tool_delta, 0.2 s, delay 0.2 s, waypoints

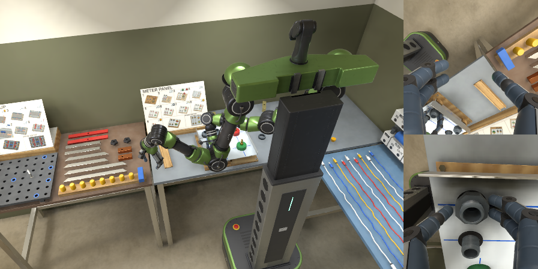R 43 1347 1282, 0 100 0, -34 0 94, 52, tips 0 -35 146, 12 34 147, -12 34 147. L -274 1162 1047, 0 100 0, -87 0 49, 64, tips 0 41 145, 12 -40 146, -12 -40 146. Base. Camera 1423, -1 68 73, 100 2 0

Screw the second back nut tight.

R501501499500501506483t500511498i500490499m500490499 L499500500500500500501t500500500i500500500m500500500 B500500500
